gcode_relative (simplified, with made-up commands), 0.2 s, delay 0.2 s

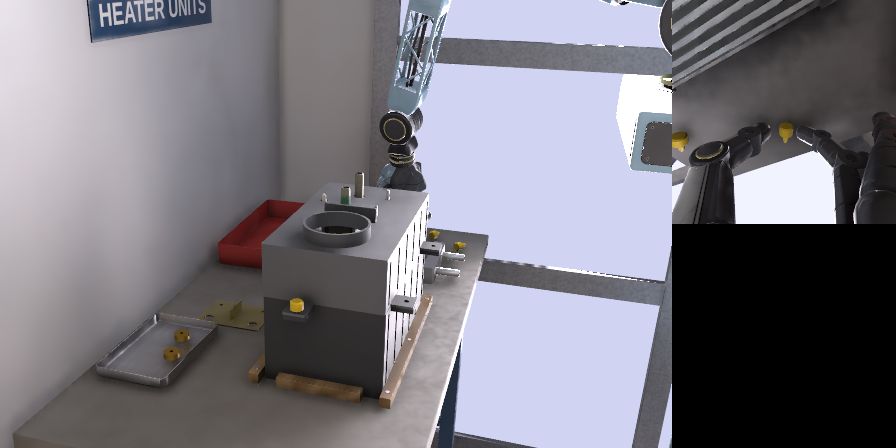R 607 -408 28, -3 -19 -98, 89 -44 6, 34, tips 0 -30 176, 30 116 164, 0 27 178, -30 112 166. Base. Camera 276 1221 651, 28 -89 -35, -95 -30 2

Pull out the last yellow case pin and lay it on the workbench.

G91 G1 X0.0 Y0.0 Z13.2 A0.0 B0.0 C0.0 S34.1
M100 (ring) 0.0 2.0 -1.4
